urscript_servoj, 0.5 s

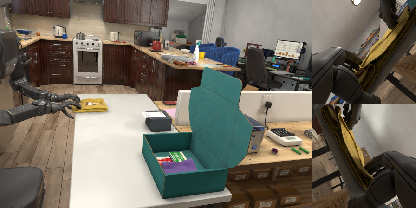R joints 2 36 -51 116 -58 -36 61, 453 -80 777, 76 0 -64, 54 53 65, 57, tips 13 7 105, 17 76 106, 4 76 105, -11 75 102, -24 76 91. L joints -3 26 -50 112 -71 -45 75, 446 61 774, 77 0 -64, -63 24 -74, 59, tips 13 -5 105, 17 -77 106, 3 -76 105, -10 -74 102, -23 -75 92. Torso joints 673. Base. Camera 501 -1450 1302, 29 90 -31, 96 -28 9
servoj([0.0263, 0.6340, -0.8872, 2.0245, -1.0172, -0.6359, 1.0579]) # right
rq_move(76) # right
set_thumb([0.013, 0.007, 0.105]) # right
set_index([0.017, 0.076, 0.106]) # right
set_middle([0.004, 0.076, 0.105]) # right
set_ring([-0.011, 0.075, 0.102]) # right
set_little([-0.024, 0.076, 0.091]) # right
servoj([-0.0586, 0.4539, -0.8676, 1.9634, -1.2370, -0.7891, 1.3176]) # left
rq_move(70) # left
set_thumb([0.013, -0.005, 0.105]) # left
set_index([0.017, -0.077, 0.106]) # left
set_middle([0.003, -0.076, 0.105]) # left
set_ring([-0.010, -0.074, 0.102]) # left
set_little([-0.023, -0.075, 0.092]) # left
set_torso([0.673])
set_base([0.000, 0.000, 0.0000])

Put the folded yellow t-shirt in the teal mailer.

servoj([0.0285, 0.6311, -0.8948, 2.0371, -1.0043, -0.6484, 1.0390]) # right
rq_move(103) # right
set_thumb([0.013, 0.011, 0.105]) # right
set_index([0.018, 0.072, 0.106]) # right
set_middle([0.003, 0.069, 0.105]) # right
set_ring([-0.011, 0.068, 0.102]) # right
set_little([-0.024, 0.070, 0.091]) # right
servoj([-0.0626, 0.4529, -0.8691, 1.9802, -1.2267, -0.7956, 1.2974]) # left
rq_move(113) # left
set_thumb([0.013, -0.012, 0.104]) # left
set_index([0.017, -0.070, 0.105]) # left
set_middle([0.003, -0.067, 0.105]) # left
set_ring([-0.010, -0.067, 0.102]) # left
set_little([-0.023, -0.068, 0.092]) # left
